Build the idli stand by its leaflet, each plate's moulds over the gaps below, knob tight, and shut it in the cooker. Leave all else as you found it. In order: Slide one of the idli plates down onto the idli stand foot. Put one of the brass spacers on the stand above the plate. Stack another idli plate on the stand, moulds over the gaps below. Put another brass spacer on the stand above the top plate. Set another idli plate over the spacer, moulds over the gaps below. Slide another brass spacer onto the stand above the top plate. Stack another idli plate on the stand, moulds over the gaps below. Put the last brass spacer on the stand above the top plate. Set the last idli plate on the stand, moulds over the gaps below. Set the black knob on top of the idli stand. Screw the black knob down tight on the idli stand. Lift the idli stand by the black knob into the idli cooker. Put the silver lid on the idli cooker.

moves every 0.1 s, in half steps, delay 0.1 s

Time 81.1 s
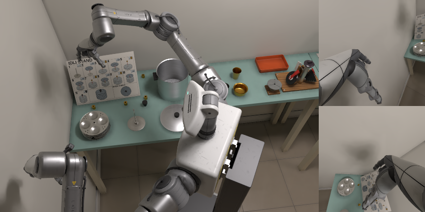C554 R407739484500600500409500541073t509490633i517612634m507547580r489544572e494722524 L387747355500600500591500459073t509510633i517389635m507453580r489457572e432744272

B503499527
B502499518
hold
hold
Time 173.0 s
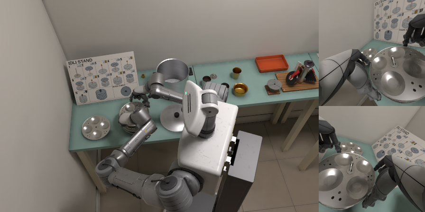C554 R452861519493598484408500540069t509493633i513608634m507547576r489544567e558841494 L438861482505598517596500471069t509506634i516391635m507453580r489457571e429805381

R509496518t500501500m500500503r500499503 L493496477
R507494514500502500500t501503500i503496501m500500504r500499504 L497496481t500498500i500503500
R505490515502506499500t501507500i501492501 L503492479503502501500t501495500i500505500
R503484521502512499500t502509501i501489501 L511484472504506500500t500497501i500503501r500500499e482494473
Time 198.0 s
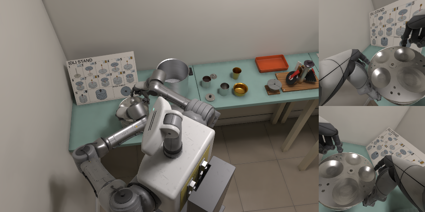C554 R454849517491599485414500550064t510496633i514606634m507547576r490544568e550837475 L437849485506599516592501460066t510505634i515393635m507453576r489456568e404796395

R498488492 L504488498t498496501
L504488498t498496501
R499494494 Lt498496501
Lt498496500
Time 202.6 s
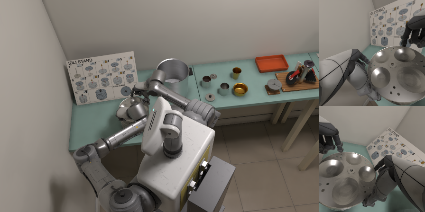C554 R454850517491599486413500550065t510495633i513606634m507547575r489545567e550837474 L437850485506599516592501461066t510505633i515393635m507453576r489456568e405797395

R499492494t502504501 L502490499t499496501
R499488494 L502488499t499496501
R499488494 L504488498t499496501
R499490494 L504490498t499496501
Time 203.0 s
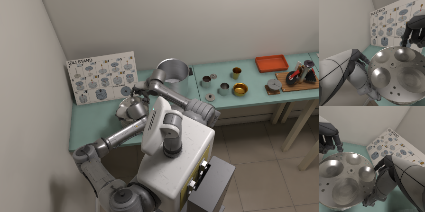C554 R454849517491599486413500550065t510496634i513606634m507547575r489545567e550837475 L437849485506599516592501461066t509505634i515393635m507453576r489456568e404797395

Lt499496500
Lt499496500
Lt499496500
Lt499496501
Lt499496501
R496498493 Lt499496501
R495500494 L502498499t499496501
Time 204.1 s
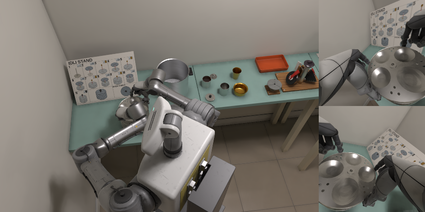C554 R453849517491598485413500549065t510495633i513606634m507547575r489545567e550837475 L437849485506599516592501461066t510505633i515393635m507453576r489456568e404796395

R499506494 L504504498t499496501
L504502498500502500500t499496501
Lt499495501
Lt499496501
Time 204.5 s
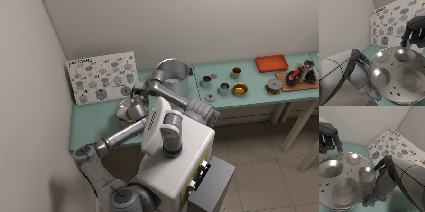C554 R453850517491598485413500549065t510495633i513606635m507547575r489545567e550837475 L437851485506599516592501461066t509505634i515393635m507453576r489456568e404797395

Lt499496500
Lt499496500
R498500492
R498504492 L502502499
R499508494 L502508499
R499514494 L503514501
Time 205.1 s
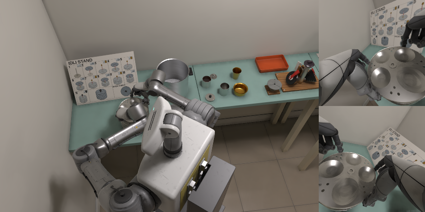C554 R453851517491598485413500549065t510495633i513606635m507547575r489545567e550837474 L437851485506599516592501461066t510505633i515393635m507453576r489456568e405797395

R499516494t501503501i502498501 L504514500t500497501i501503501
R500512496t500501500i500499500 L503510496t500499500i500501500
R502508499t500499500i499500500 L501506493t500501500i500499500
R504504505i500501500 L497502488
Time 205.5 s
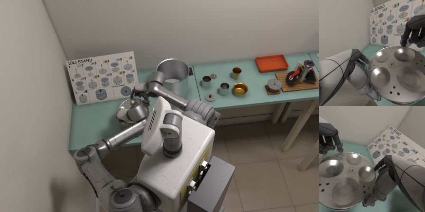C554 R453854517491598485413500549065t510495633i513606634m507547575r489545567e550838473 L437854485506599516592501461067t510505633i515392635m507453576r489456568e405799394

R506498513t500499500 L494498483
R511494519t500498500i501503500m500500501r500500501e499496507 L490496476t500502500i501499500m500500501r500500501
R512494521i502502500m500500503r500499502 L489496472t500501500m500500502r500500502
R511496517t500499500i502501501m500500504r500499503 L490496476i501500500m500500503r500500503
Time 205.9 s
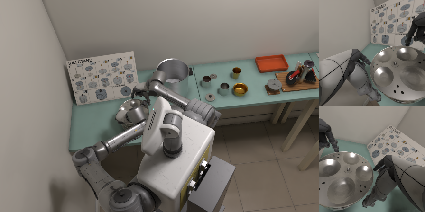C554 R455854520491598484413500549069t509493633i514609634m507547576r489544568e551837474 L435854481506598516592501461069t509507633i516391635m507453576r489456568e402799391

R507498514502500499500t500503500i502496501m500500504r500499503 L490496480t500496500i500503500m500500503r500500503
R506506513504498498500t501507501i501492501m500500502 L493496481502502499500t500497501i500504501
R505518515505496497500t502509500i501490500 L494498478502506499500t500495501i500504501m500500499r500500499e478494482
R508536525511494495500t502510500i501490500 L490498465505514497500t500498500i500502500m500500501r500501500
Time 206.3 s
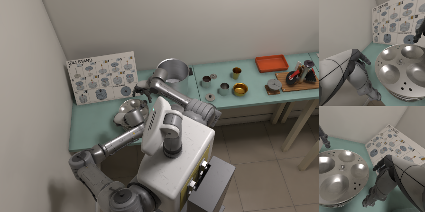C554 R456855524492599486412500548061t510497634i516603636m507547580r490543571e552836475 L434854478507598517592500460065t510505634i516394636m507453580r489456571e399799388

R510550538514492493500t502510500i500490500 L486498453506518495500t500498500i500501500m500500501
R512558543516492492500t502510500i500489500 L481496447506520495500t500499500i500501500m500500499r500500499
R511556541516492492500t502511500i500489500 L483498448506520495500i500500499m500499500r500500501
R509544531513494494500t502511500i500495500 L489498459505516497500t500498500i500502500r500499500e463492451
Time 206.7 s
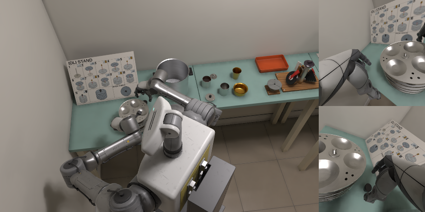C554 R458866532498600494410500543041t512510634i516589636m507547580r490543571e552835476 L431853469512597520586500449061t510502634i516396636m507453579r489457570e389799376

R506528522510496497500t501504500i500496500 L493498472503512496500t500498500m500500499r500499499
R505512511506498499500t500502500i500496500 L498496487t500501500m500500501r500500501
Rt500501500 L499500494t500501500i500499500r500500501
R501498497 Lm500500501
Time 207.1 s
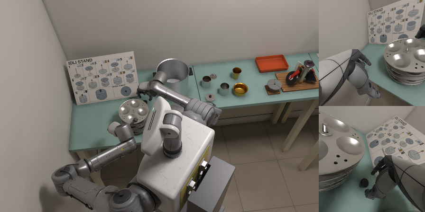C554 R459872537500600500409500541031t513517634i516583636m507547580r490543571e552835477 L429853465515597521582500443060t510501634i516398636m507453580r489456571e386798372

Rt500499500 L500498496
Rt500501500i500497500m500500499r500500499
R501498497t500501500i499500500m500501500r499500500
Ri500499500m500501500
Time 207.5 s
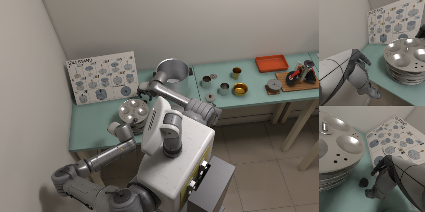C554 R459872537500600500409500541029t513518634i516581636m507547580r489543571e552835477 L429853464515597521582499443061t510501634i516397636m507453580r489456571e385798372

Rt500502500i500501500m500500501r500500501
R501498497t500501500i500499500
R499504494i500498500
R498512492t500505500i500493499m500500499r500500499
R495522489t500501500i500499500m500500499
R495528489t500502500i500499500
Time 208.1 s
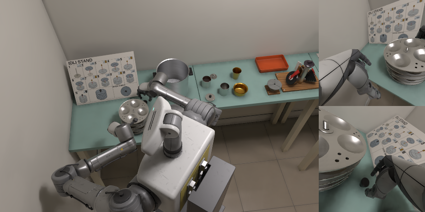C554 R459873536500600500409500541026t514520634i516579635m507547580r489543572e552835476 L429853464515597521582499443061t510501634i516397636m507453580r489456571e385798372

R496528491i500503500m500500501
R498526492i500498500r500500501
R499520494t501504500i500495500
R499512494t501505500i500495500
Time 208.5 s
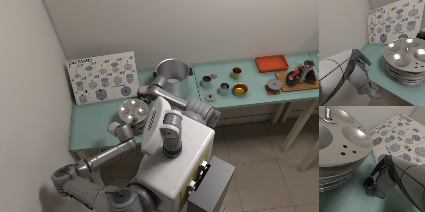C554 R458879535500600500409500541025t514522634i517579635m507547580r489543571e551837474 L429853464515597521582499443061t510501634i516397636m507453580r489456571e385798372

Ri500495500
Rt501504500i500495500
Rt501504500i500495500
Rt500502499i500498499
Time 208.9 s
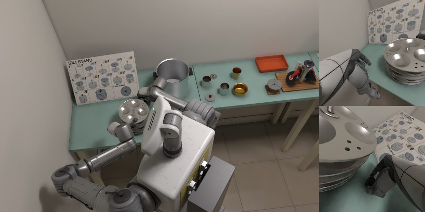C554 R458881535500600500409500541017t515526634i517573636m507547580r489543572e551838473 L429853464515597521582499443061t510501634i516397636m507453580r489456571e385798372

Rt500506499i500494498m500500498r500500498
Rt501509498i501491497m500500496r500500497
R499492498t500509498r500500497
R499482498t500510498i501491498m500500497r500500497
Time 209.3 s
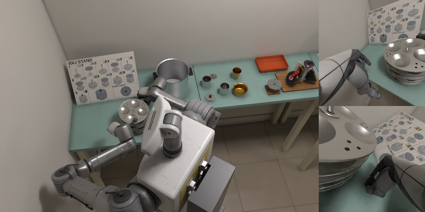C554 R458881535500600500409500541016t515527634i517571635m507547577r489543569e551837473 L429853464515597521582499443061t510501634i516397636m507453580r489456571e385798372

R501470497t500510498m500500497r500500497
R501464497t500510498i501491498m500500497r500500497
R501468497t500510498i501490498m500500497r500500497
R501478497t500510498m500500497r500501497
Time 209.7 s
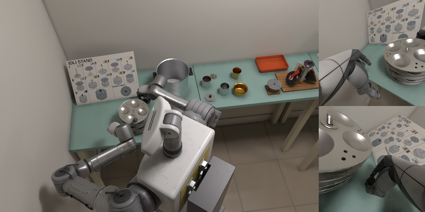C554 R458875535500600500409500541016t515527634i516572635m507547573r489543565e551836475 L429853464515597521582499443061t510501634i516397636m507453580r489456571e385798372

R501486497t500511498m500500497r500501497
Rt500511497m500500497r500501497
Rt500511497i501489497m500500497r500501498
Rt500511497i502489497m500501498r500501498
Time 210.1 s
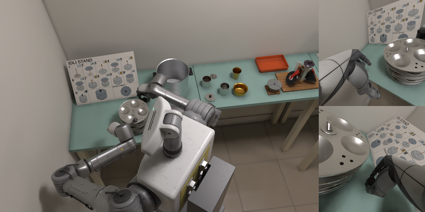C554 R458874535500600500409500541015t515528634i516572635m507547570r489545562e552836475 L429853464515597521582499443061t510501634i516397636m507453580r489456571e385798372

Rt500511498m500501498r500502499
Rt500512498i502489497m500501499
R501494497t500512497i501488497
R501482497t500513497
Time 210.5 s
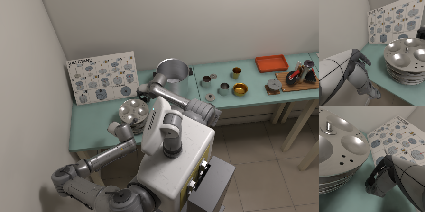C554 R458873535500600500409500541016t515527634i517571635m507548568r489547560e552836475 L429853464515597521582499443061t510501634i516397636m507453580r489456571e385798372

R501462497t500513497
R500432496t500512497i502488497e494488521
R499408494t500512497e493482530
R498394492t500512497e493476539
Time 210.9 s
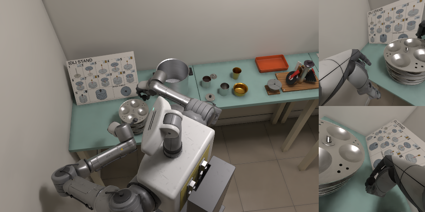C554 R458864535500600500409500541016t515528634i516571635m507548568r489547561e552834477 L429853464515597520582499443061t510501634i516397636m507453580r489456571e385798372

R497392488t500512497e490472543
R489406470t500512497e485480532
R482428449t500512497e479492517
R470452421t500512497
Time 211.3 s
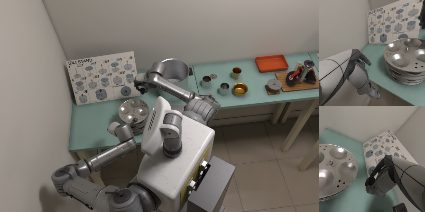C554 R456843529500600501409499541016t515528634i517571635m507548568r489547561e550830484 L429853464515597520582499443061t510501634i516397636m507453580r489456571e385798372

R464470404t500512497
R462482396t500512497
R463488402t500512497
R467494416t500512497
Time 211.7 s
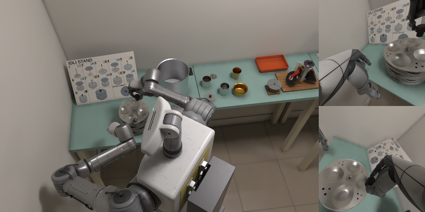C554 R448839510500600501409500541016t515528634i517571635m507548568r489547561e544834481 L429853464515597521582499443061t510501634i516397636m507453580r489456571e385798372

R476500434t500512497
R486504458t500512497
R493504477t500512497
R497502488t500512497
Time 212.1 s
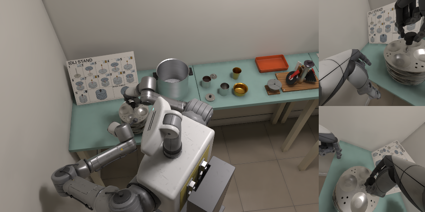C554 R445839501500600500409500541016t515528634i517571635m507548568r489547561e541836479 L429853464515597521582499443061t510501634i516397636m507453580r489456571e386798372

Rt500512497
Rt500512497
R501498497t499512497
Rt499512497
Rt499512497
Rt499512497
R502500495t499512497
R502502495t499512497
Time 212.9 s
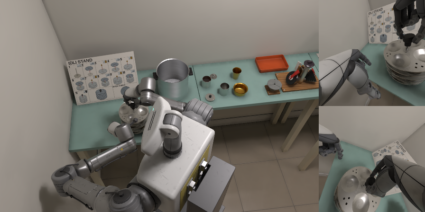C554 R444840500500600500409500541016t515528634i517571635m507548568r489547561e540837478 L429853464515597521582499443061t510501634i516397636m507453580r489456571e385798372

R502506495t499512497
R502510495t499512497
R502510495t499512497
R503508496t499512497
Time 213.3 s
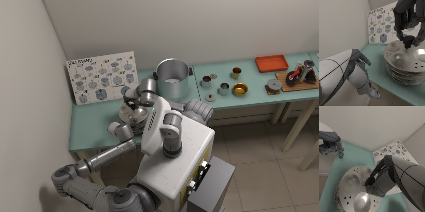C554 R445842500500600500409500541016t515528634i517571635m507548568r489547561e541838477 L429853464515597521582499443061t510501634i516397636m507453580r489456571e385798372

R501506497t499512497
Rt499512497
Rt499512497
Rt499512497
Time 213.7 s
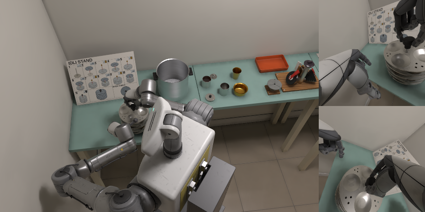C554 R445842499500600500409499541016t515528634i517571635m507548568r489547561e542838476 L429853464515597521582499443061t510501634i516397636m507453580r489456571e386798372

Rt499512497
R501504497t499512497
Rt499512497
R501502497t499512497
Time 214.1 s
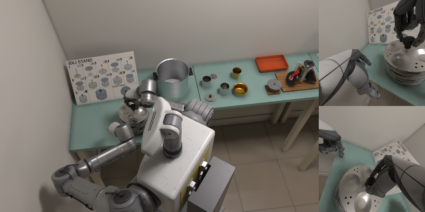C554 R445842499500600500409499541016t515527634i517571635m507548568r489547561e541838476 L429853464515597521582499443061t510501634i516397636m507453580r489456571e386798372

R501498497t499512497
R501494497t499512497
R501488497t499512497
R501486497t499512497
R503488496t499512497
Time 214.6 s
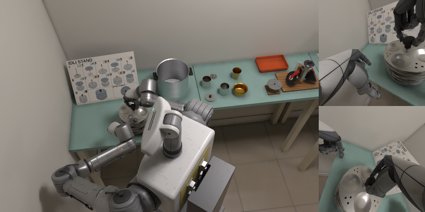C554 R445841500500600500409500541016t515528634i517571635m507548568r489547561e541837477 L429853465515597520582499443061t510501634i516397636m507453580r489456571e385798372

Rt499512497
R501496497t499512497
Rt499512497
Rt499512497
Rt499512497
Rt499512497
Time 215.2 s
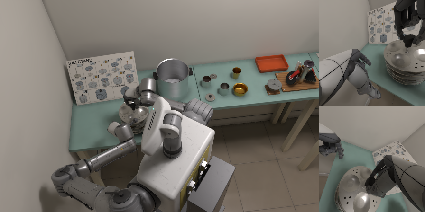C554 R445840500500600500409500541016t515528634i517571635m507548568r489547561e541837478 L429853464515597521582499443061t510501634i516397636m507453580r489456571e385798372

Rt499512497
R500500496t499512497
R498502496t499512498
R499504498t499512498
R499506498t499512497
R501508497t499513497
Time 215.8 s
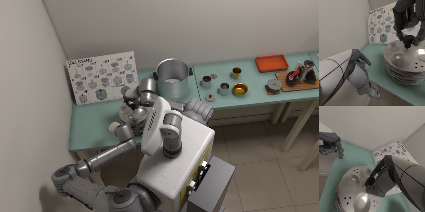C554 R444842500500600500409500541016t515527634i517571635m507548568r489547561e541837477 L429853464515597521582499443061t510501634i516397636m507453580r489456571e385798372

R501508497t499513497
R501506497t498512497
Rt498512497
Rt498512497
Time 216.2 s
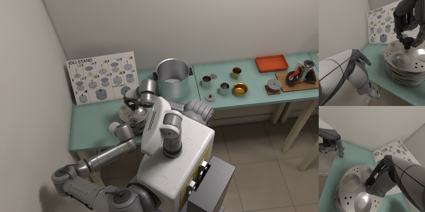C554 R444843500500600500409500541016t515528634i517571635m507548568r489547561e541838476 L429853464515597521582499443061t510501634i516397636m507453580r489456571e385798372

Rt498512497
Rt498512497
Rt498512497
Rt498512497
R501500497t498512497
Rt498512497
R500502496t498512497
R500502496t498509498i501491498
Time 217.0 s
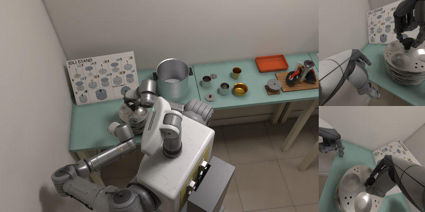C554 R444844500500600500409500541016t515528634i517571635m507548568r489547561e542838476 L429853464515597521582499443061t510501634i516397636m507453580r489456571e385798372

R501502497t499503499i500497499
R501500497t500499500i500501500
hold
Rt500499500
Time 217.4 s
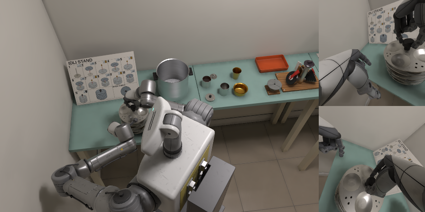C554 R444844500500600500409500541018t515526634i516573635m507548568r489547561e542838476 L429853464515597521582499443061t510501634i516397636m507453580r489456571e385798372

Rt500499500i500501500
R501498497t499497500i500503500
Rt499494500i500508500m500499504r500499503
Ri500508500m500498507r500499506
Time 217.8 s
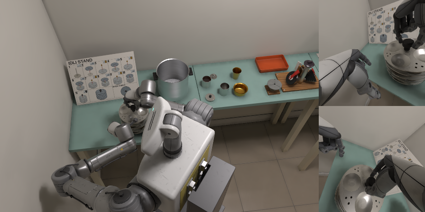C554 R444844500500600500409500541023t514523634i516577635m507548569r489546561e542838476 L429853464515597521582499443061t510501634i516397636m507453580r489456571e385798372

Ri500505500m500498508r500499506
Rm500500507r500499506
Rm500501505r500498505
hold
